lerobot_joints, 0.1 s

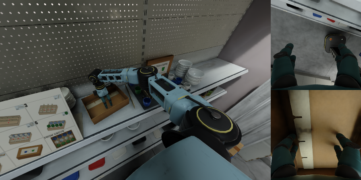R joints 84 25 -96 60 -91 80 38, 591 -179 21, 0 0 -100, -100 6 0, 105, tips 18 -61 131, 19 61 131, -19 60 131, -19 -60 131. L joints 128 104 -120 120 -93 101 -72, 342 441 124, 0 0 -100, 0 -100 0, 112, tips 19 66 131, 19 -66 131, -19 -66 131, -19 66 131. Torso joints 788. Base. Head -42 43. Camera 115 -54 544, 54 -49 -69, -67 -74 0
{"right_j1.pos": 83.9, "right_j2.pos": 25.5, "right_j3.pos": -95.9, "right_j4.pos": 60.1, "right_j5.pos": -90.7, "right_j6.pos": 79.8, "right_j7.pos": 38.4, "right_grip.pos": 94, "right_thumb_x.pos": 18.3, "right_thumb_y.pos": -60.7, "right_thumb_z.pos": 131.4, "right_index_x.pos": 18.6, "right_index_y.pos": 60.6, "right_index_z.pos": 131.0, "right_middle_x.pos": -18.6, "right_middle_y.pos": 60.4, "right_middle_z.pos": 131.0, "right_ring_x.pos": -18.6, "right_ring_y.pos": -60.5, "right_ring_z.pos": 131.0, "left_j1.pos": 127.9, "left_j2.pos": 103.7, "left_j3.pos": -119.5, "left_j4.pos": 120.2, "left_j5.pos": -93.4, "left_j6.pos": 100.7, "left_j7.pos": -71.5, "left_grip.pos": 100, "left_thumb_x.pos": 18.6, "left_thumb_y.pos": 66.1, "left_thumb_z.pos": 131.0, "left_index_x.pos": 18.6, "left_index_y.pos": -66.1, "left_index_z.pos": 131.0, "left_middle_x.pos": -18.6, "left_middle_y.pos": -66.1, "left_middle_z.pos": 131.0, "left_ring_x.pos": -18.6, "left_ring_y.pos": 66.1, "left_ring_z.pos": 131.0, "t1.pos": 788.5, "forward.pos": 0.0, "left.pos": 0.0, "turn_left.pos": 0.0, "pan.pos": -42.0, "tilt.pos": 43.3}

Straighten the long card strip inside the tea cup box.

{"right_j1.pos": 83.7, "right_j2.pos": 25.8, "right_j3.pos": -96.0, "right_j4.pos": 60.9, "right_j5.pos": -90.9, "right_j6.pos": 79.4, "right_j7.pos": 38.8, "right_grip.pos": 94, "right_thumb_x.pos": 18.3, "right_thumb_y.pos": -61.0, "right_thumb_z.pos": 131.3, "right_index_x.pos": 18.6, "right_index_y.pos": 61.0, "right_index_z.pos": 130.9, "right_middle_x.pos": -18.6, "right_middle_y.pos": 60.8, "right_middle_z.pos": 130.9, "right_ring_x.pos": -18.6, "right_ring_y.pos": -60.9, "right_ring_z.pos": 130.9, "left_j1.pos": 127.9, "left_j2.pos": 103.7, "left_j3.pos": -119.5, "left_j4.pos": 120.2, "left_j5.pos": -93.5, "left_j6.pos": 100.7, "left_j7.pos": -71.5, "left_grip.pos": 100, "left_thumb_x.pos": 18.6, "left_thumb_y.pos": 66.1, "left_thumb_z.pos": 131.0, "left_index_x.pos": 18.6, "left_index_y.pos": -66.1, "left_index_z.pos": 131.0, "left_middle_x.pos": -18.6, "left_middle_y.pos": -66.1, "left_middle_z.pos": 131.0, "left_ring_x.pos": -18.6, "left_ring_y.pos": 66.1, "left_ring_z.pos": 131.0, "t1.pos": 788.5, "forward.pos": -0.1, "left.pos": 0.0, "turn_left.pos": 0.0, "pan.pos": -42.0, "tilt.pos": 43.3}
